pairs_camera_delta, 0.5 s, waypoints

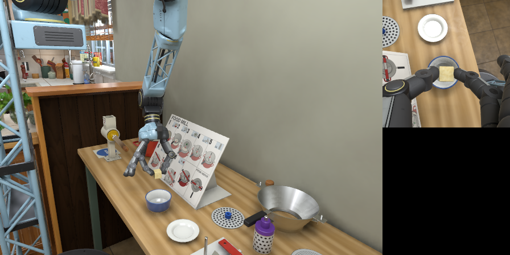R -126 155 925, 13 97 -22, -94 5 -34, 22, tips 0 -24 175, 30 96 176, 0 22 178, -30 108 170. Camera 592, 3 -95 -30

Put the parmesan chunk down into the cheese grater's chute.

position x=-103 y=-114 z=+121 rotation rx=-0.9 ry=+24.9 rz=+8.3 grip=-15 thumb thumb_x=+0 thumb_y=+7 thumb_z=-2 index index_x=+0 index_y=+0 index_z=+0 middle middle_x=+0 middle_y=-11 middle_z=-4 ring ring_x=+0 ring_y=+1 ring_z=+0
